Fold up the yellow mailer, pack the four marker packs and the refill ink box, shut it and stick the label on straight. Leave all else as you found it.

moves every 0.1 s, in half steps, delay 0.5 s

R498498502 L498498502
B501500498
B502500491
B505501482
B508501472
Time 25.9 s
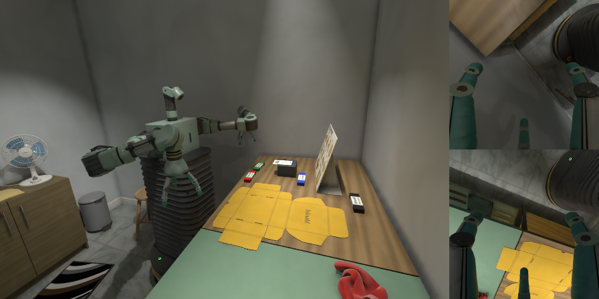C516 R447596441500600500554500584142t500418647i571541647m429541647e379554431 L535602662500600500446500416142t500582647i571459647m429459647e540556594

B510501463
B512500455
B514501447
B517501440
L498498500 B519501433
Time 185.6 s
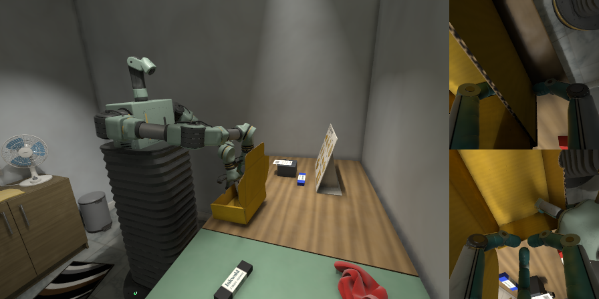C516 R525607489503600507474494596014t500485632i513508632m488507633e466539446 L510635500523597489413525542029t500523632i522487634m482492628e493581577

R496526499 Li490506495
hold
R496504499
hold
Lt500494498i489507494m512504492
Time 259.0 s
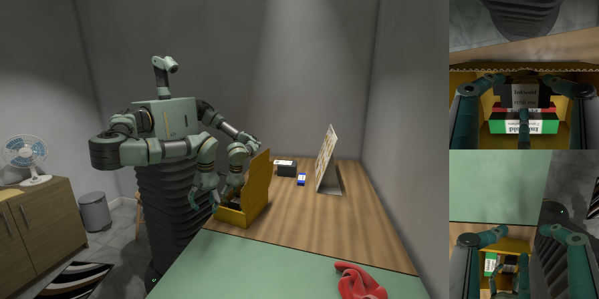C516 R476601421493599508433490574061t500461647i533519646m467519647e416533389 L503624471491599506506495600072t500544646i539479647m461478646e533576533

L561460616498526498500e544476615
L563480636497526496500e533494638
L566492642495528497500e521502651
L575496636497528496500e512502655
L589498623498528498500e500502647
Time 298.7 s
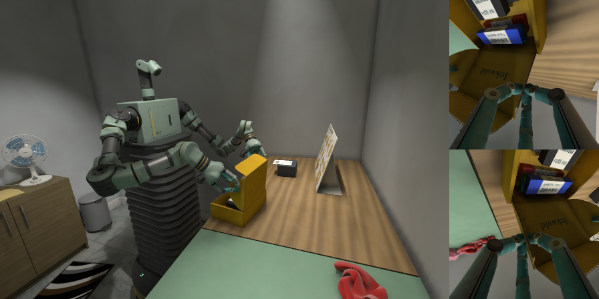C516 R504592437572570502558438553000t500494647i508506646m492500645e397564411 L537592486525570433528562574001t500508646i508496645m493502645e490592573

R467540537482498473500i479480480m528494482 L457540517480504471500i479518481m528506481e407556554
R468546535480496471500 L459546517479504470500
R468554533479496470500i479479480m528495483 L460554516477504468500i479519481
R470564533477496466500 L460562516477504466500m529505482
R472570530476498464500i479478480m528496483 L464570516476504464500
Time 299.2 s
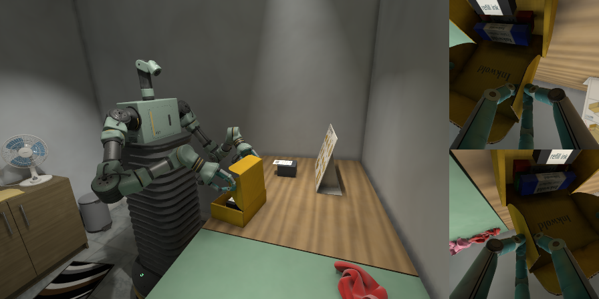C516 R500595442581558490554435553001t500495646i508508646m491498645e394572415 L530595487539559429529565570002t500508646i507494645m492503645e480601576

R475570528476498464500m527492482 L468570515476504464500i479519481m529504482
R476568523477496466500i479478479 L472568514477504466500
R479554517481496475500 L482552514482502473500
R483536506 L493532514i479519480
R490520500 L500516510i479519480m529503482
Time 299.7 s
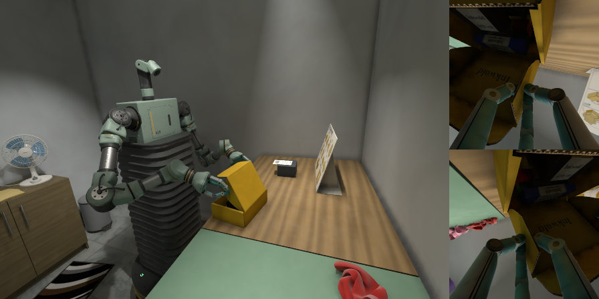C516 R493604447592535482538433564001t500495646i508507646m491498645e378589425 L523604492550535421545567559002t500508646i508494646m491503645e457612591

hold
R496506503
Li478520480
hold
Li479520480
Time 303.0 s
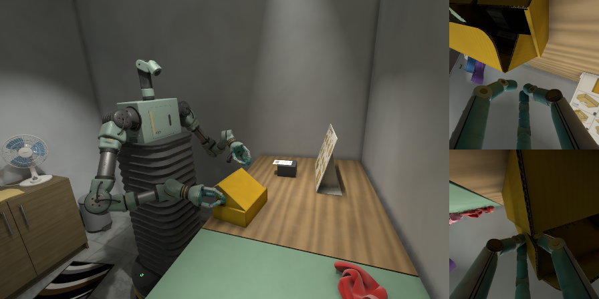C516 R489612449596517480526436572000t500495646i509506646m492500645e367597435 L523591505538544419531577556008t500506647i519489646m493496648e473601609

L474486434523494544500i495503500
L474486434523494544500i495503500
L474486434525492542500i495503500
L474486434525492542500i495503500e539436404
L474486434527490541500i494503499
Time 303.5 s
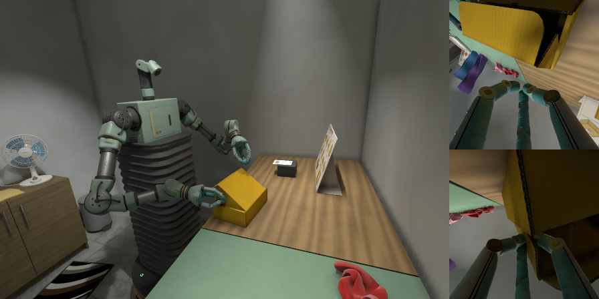C516 R489612449597517480526436572000t500495646i509506646m492500645e367597435 L519587492520565427504574567004t500506648i513493647m494495648e494590589

L474492434528490539500t500496498i496502498m506505497
L476498435530490539500t500495497i495502496m507505496
L482516444530488537500i496502497
L493534457530488537500i495503497
L500552471532488534500
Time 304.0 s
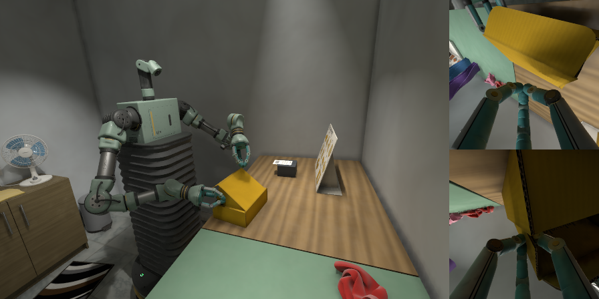C516 R489612449597517480526436572000t500495646i509506646m492500645e367597435 L514585479502580439480560578000t500506648i508496648m493495648e503577572

L507558482531488532500
L503550493525490523500m506504496
L496538503e489504478
L490526510
L486522511t500496497
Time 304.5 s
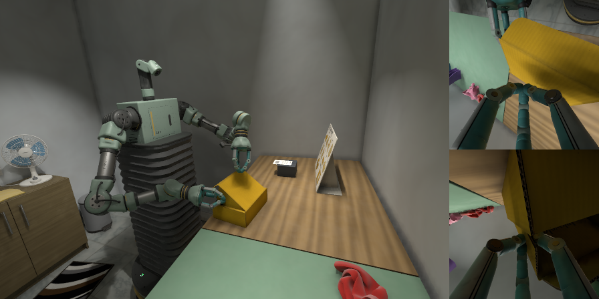C516 R489612449597517480526435572000t500495646i509506646m492500645e367598435 L511589469486588455463538585000t500506647i508496647m494496648e506568559

hold
L493508506
Lt500496498m506503497
hold
hold
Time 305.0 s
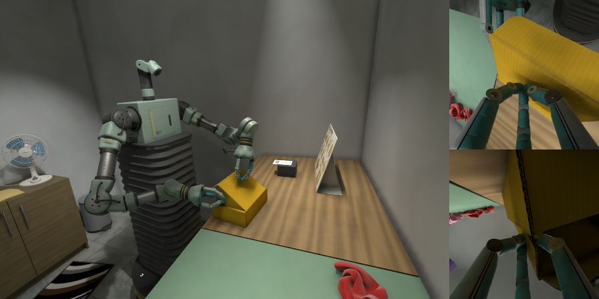C516 R489612449597517480526435572000t500495646i509506646m492500645e367598435 L511598469476591466455521587000t500506647i508496647m494495648e504567553

Lt500496498m505503497
hold
hold
L500498502
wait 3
R497504496t500517490i481485485m521492486 Lt500497498m505502497
R494504493t500507496i493493495m509497495
R494504491t500499500i501500500m499500500
R492504489t500498500i502500500m498501500
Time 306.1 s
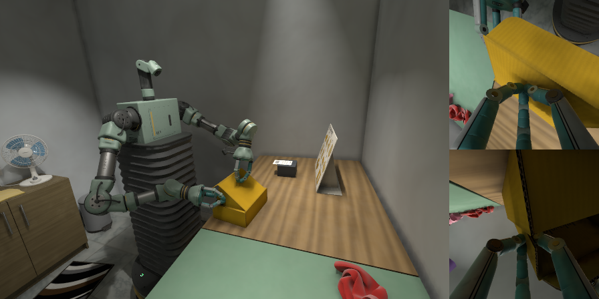C516 R489612449597517480526436572000t500495646i509506646m492500645e367598435 L510599469476591465455521587000t500507647i508496647m494496647e504568553

R494502493t500497500i503500500m498501500
Rt500497499i504500499m497501499
Rt500487500i510503499m492506500
R496498503i511503499m493507501
R484496510i510503500m495507502e493496497
R471496520i502500501m498504501e482496500
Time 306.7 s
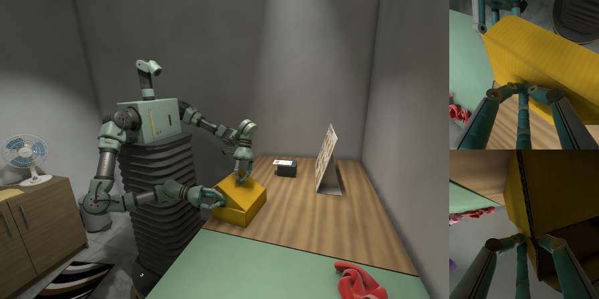C516 R489613447596518480527436572006t500492647i511509647m489502646e366597434 L510599469476591465455521587000t500507646i508496647m494495647e504568553

R461496527i497498501
R454496526
R444492503m500501500
R435488483500498500500t500504500i496498500m504499500
R429480502497492505500t500505500i495497500m504498500
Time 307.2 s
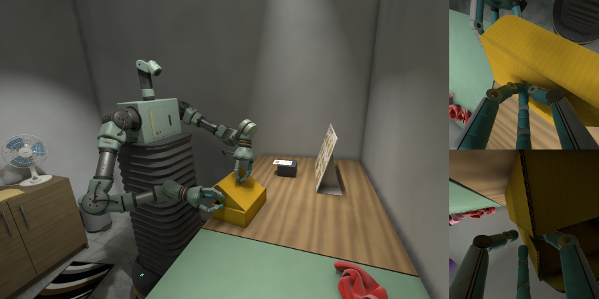C516 R487613448596518480527436572028t500480647i522512646m482509646e365596434 L510599469476591465455521587000t500507646i508496647m494495647e504568553

R429476541494486509500t500505500i495497500m504498500
R443468581490482512500t500505500i495497500m504497500
R464462603489480515500t500505500i495497500m504497500
R502454608486478513500t500505500i495497500m504497500e555506489
R534450603486476513500t500505500i494497499m505498500
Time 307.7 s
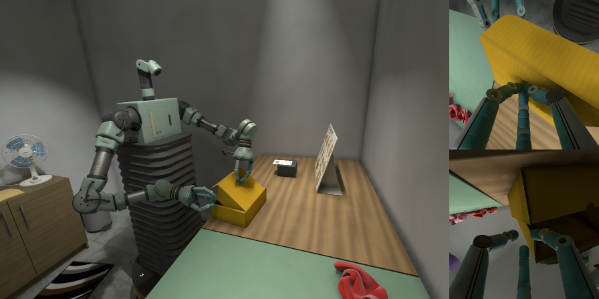C516 R477612449596518481527436572022t500481647i517510647m483510647e357595434 L510599469476591465455521587000t500507646i508496647m494495647e504568553

R559450598486476513500t500505500i494497499m505498500 L500498502
R572452593487476515500t500505500i495497500m505498500
R582462591487476515500t500504500i496498500m505497500
R584472583488476513500t500503499i496497498m504497498
R565484560492482510500t500506497i493496496m506496496
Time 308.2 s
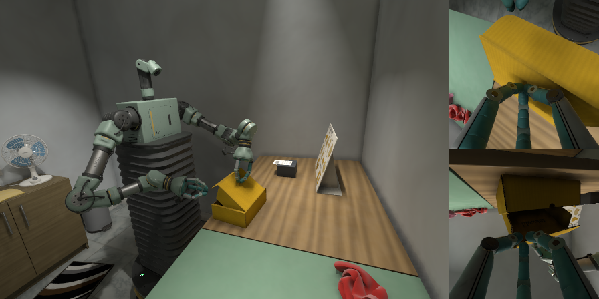C516 R471605466596526492522444580005t500490647i509505647m490506647e357592430 L510599469477591465455521587000t500507646i508496647m494495647e504568553

R538492535495488505500m507496496
hold
Rm506496497
hold
hold
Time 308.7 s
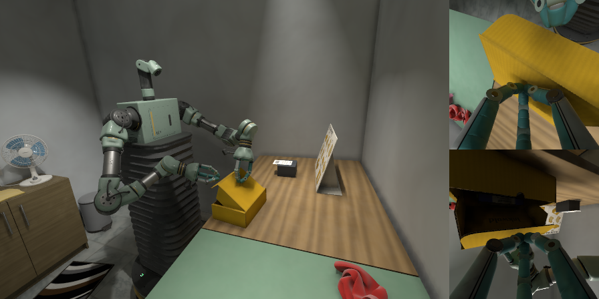C516 R484599482594534503514452586000t500493648i507504648m493504648e378595432 L510600469476591466455521587000t500507646i508496647m494495647e504568553

hold
hold
R500498500
hold
Lm505502497
Ri494497497
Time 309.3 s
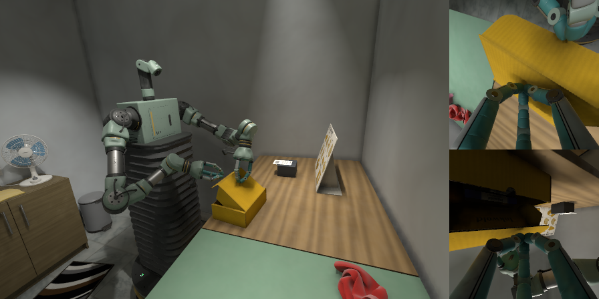C516 R488599484593535506512453588000t500493647i506504648m493504647e385595433 L510599469476591465455521587000t500507646i508496647m494495647e504568553

Rt500505498
Rm506497497
hold
Rt500504497 Lt500498498
R498504500 L493498504500496500500
R497516496500496500500 L485500507500490500500
R496526493500492500500e487482478 L482502510500488502500
R496532489500490500500e484478473 Lt500494497i491505495m509504495
R500534488500492500500e487482476 L491502506t500492496i489506493m511506493
R507536486 L493502506t500498499i495502498m504502498
R514534489 L493504504i496502498
R520528488i495497497 L493506506
R522524487 L493506506m504502498
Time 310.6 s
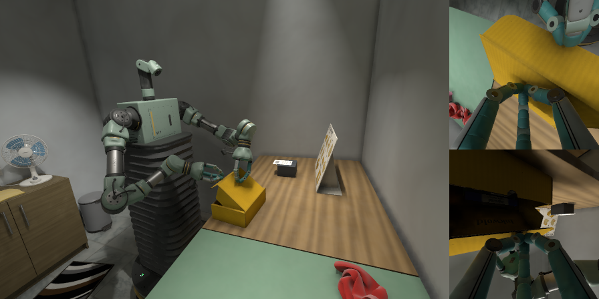C516 R487601484593535508510453588000t500493647i506504648m493504647e383593430 L509600470478591464451521585000t500507645i507496647m494495647e504569555

R522520487 L493508506
R518516488i495498497 L493506506
R513510493
Rt500503498m505496497 L496502503t500499499
R502500500
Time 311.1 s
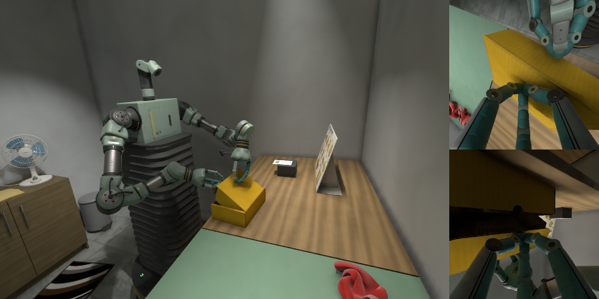C516 R489608481593535511508453588000t500493646i506504648m493504647e382592429 L507601470478591464450521584000t500506645i507496647m494495647e503570556

Li496502498
hold
Rm505497497
R496504501 L495502505
R490516500500498500500 L489510508500498498500
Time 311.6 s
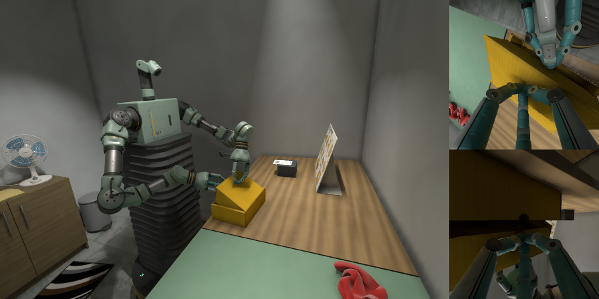C516 R492611479593535511507453588000t500494646i506505647m494505647e383592429 L507602471478591464450521584000t500506645i507496647m494495647e503571556

R485524499 L486516511
R486522501 L484520511t500496498i492504495m508504495
R488516502 L486520509t500489493i482510488m518510487
R491512504 L488522509t500482488i475514479m526514478
R488508509 L489520506t500486490i478512483m522513482
R484502511 Lt500493495i486508490m514508490
R479494515 Lt500508503i498500502m497499502
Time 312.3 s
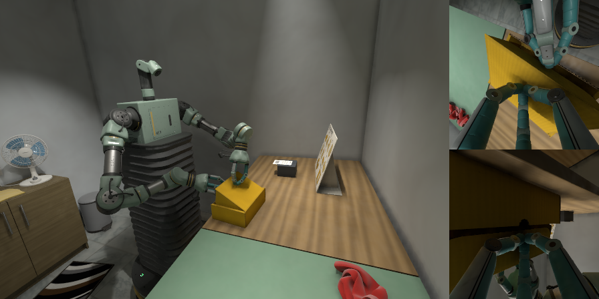C516 R491614479593535512507453588000t500493646i506505647m493505647e381593429 L506604471478591464449521584000t500506644i507496647m494495647e503572557

R475492517 Lt500507503i498501501m498500501
R477492515 Lm499501501
R482494512 Lt500503503m502502500
Li497502499
Lt500502502m503502499
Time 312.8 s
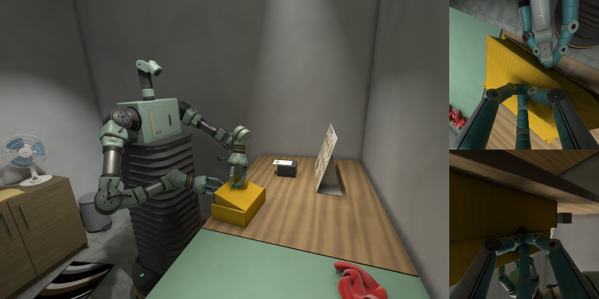C516 R488616480593535512507453588000t500493646i506504647m493504647e378594430 L504607472479591464449521584000t500505643i507496646m495494646e501575559

Lt500500502m502503499
hold
Lt500499501m503503498
Lt500499499i490506495m509506495
R485484485 L497508505t500491494i480512487m519512487
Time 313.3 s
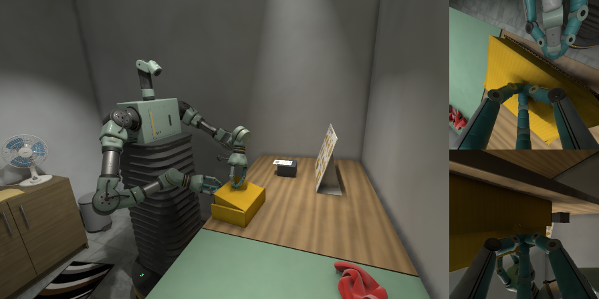C516 R485615482593535512507453588000t500493646i506504647m493504647e376595431 L504607472479591464449521584000t500507645i507496648m493494648e501575559

R461466459 L493520507t500485489i473515479m525515480
R447452429 L488532513t500491494i482510487m517510488e481528508
R441448410 L480540514t500490494i480511485m519512486
R450454396 L480540514t500483489i472516476m526517477
R460464386 L484538511
R469472380 L491532508
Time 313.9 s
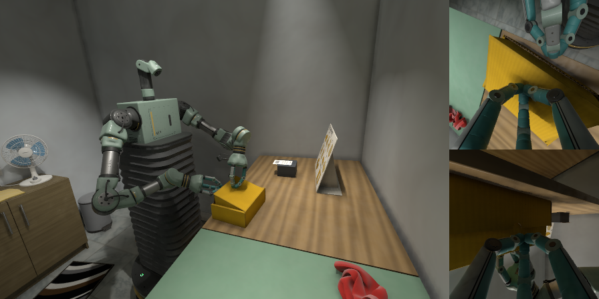C516 R484614480593535512507453588000t500493646i506504647m493504647e374593429 L504608473479591464449521584000t500505645i506497648m495496647e501576559

R475476377 L495526505t500482489m526517478
R475476377 L498516502
R475476379
R478480404 L499490504t500483489i472515477m525515479
R487486439 L498466502500500502500t500490494i480511485m518511487
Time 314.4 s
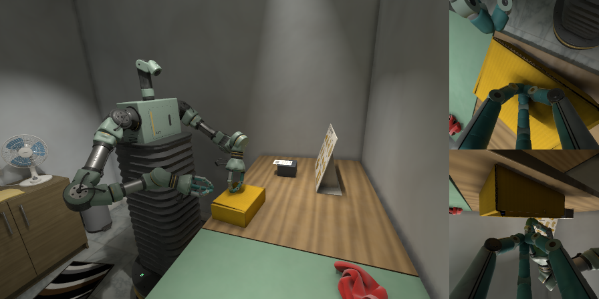C516 R475606462593535512507453588000t500493646i506504647m493504647e363580418 L501615475479591464449521584000t500505644i506497647m496496647e498581561

L498442502t500496497i488507492m509507493
L500422502t500501500i495503497m504503498
L499434504i495502497m504502498
L499456504
Lt500499499
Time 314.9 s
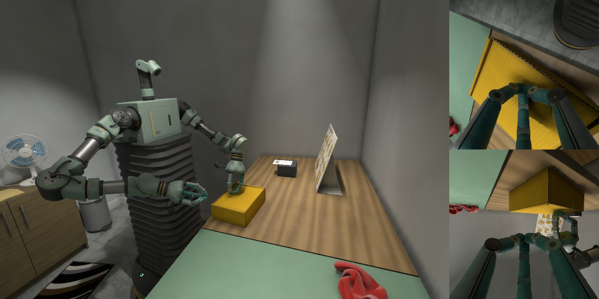C516 R470602439593535512507453588000t500493646i506504647m493504647e352562410 L500616475478591464449521584000t500506644i506498647m496496647e497582562

hold
Rm504497497
hold
hold
Ri496498497
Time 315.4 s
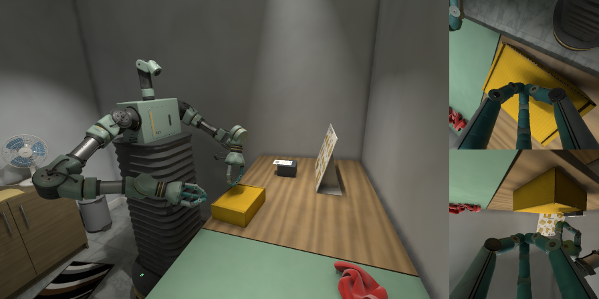C516 R470602437593535512507453588000t500493646i506504647m493504647e351561410 L500606475478591464449521583000t500508645i507497648m494496647e501576562

R499498504 Lm504503497
hold
R499498504
Lt500498500
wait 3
L521498543t500499500i495502497m504502498e505506532
L546500582500500498500t500504500i501499498m499499499e512508569
L565502617497500495500t500511501i509494499m491494500e517508603
Ri495498498 L569502627495502487500t500514501i513492500m487492500e514508616
L567500627493502475500i511493501e502512620
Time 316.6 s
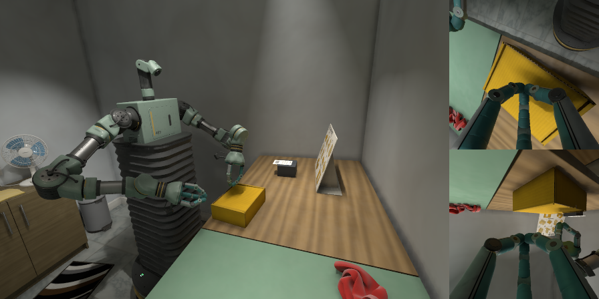C516 R470602438593535512507453588000t500493646i507504647m493504647e351562410 L501606475478591464449521584000t500508645i507497648m494496647e502576561

L562500624490504463500t500504500e491518622
L560502620491504455500i502498500m497499500e478522623
L560502620490504451500m499500500e470524623
L562502620491504449500i499500500e462522620
L562502620491504449500e453522620
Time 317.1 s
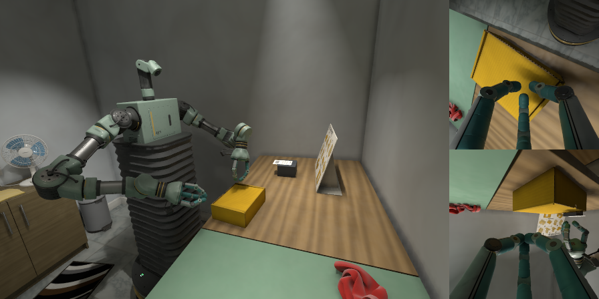C516 R470602438593535512507453588000t500493646i506504647m493504647e351562410 L511606494483591462451526583024t500521646i518491647m484490647e504577580

L562502620493504448500m501501500e447518617
L561502618495504448500e440514616
L561502618497502447500e436510613
L561502618499502447500e429504611
L559504618500500449500e426500605
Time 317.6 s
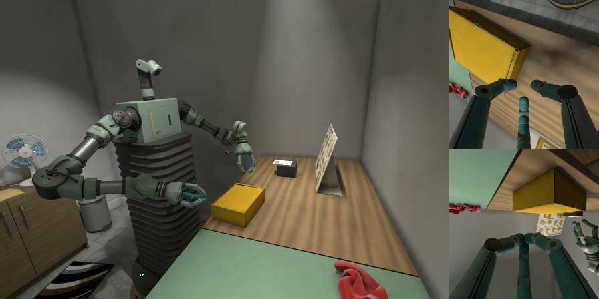C516 R470602438593535512507453588000t500493646i506504647m493504647e351562410 L524607517511589456464545582028t500522646i519489647m481489647e498582604

Rm505497498 L559504618502500449500e423496602
R498498502 L561504618502500449500e421492594
L561504618503500446500
L561502618505498446500
L561506618505498446500
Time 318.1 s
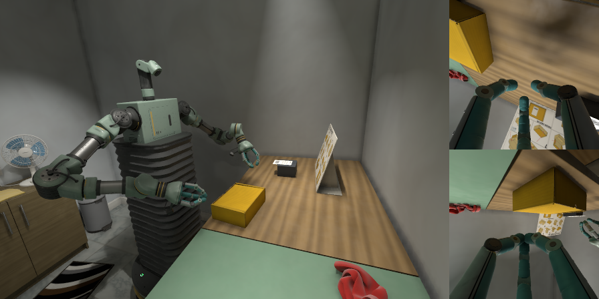C516 R470602438593535512507453588000t500493646i506504647m493504647e351562410 L537608539539580454483555582027t500522646i519489647m482490647e485583627

Ri495497497 L562512614508496447500
L564524603508494447500
L564552571510492449500
L558576533508492451500
L538568508507494464500
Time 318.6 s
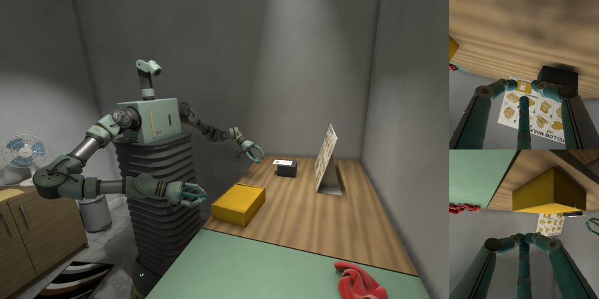C516 R470602438593535512507453588000t500493646i506504647m493504647e351562410 L549609560562564455501556583027t500522646i519489647m482490647e472582641

L520544496
L505516495
hold
hold
hold
